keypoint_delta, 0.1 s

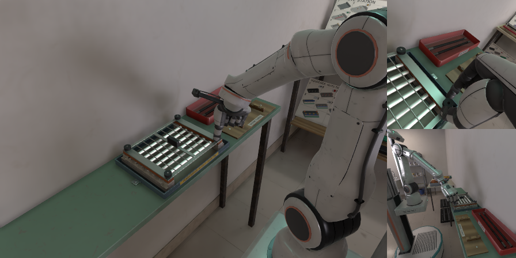R 77 631 853, -21 98 5, 28 1 96, 8, tips 22 46 177, 22 86 178, 9 63 90, -14 61 80, -31 59 73. Base. Camera 1570, -1 58 81, 100 2 0

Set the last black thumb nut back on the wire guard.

R500501500498501496501501505t500497500i500503500m500500500r500499500l501500500 B500500500
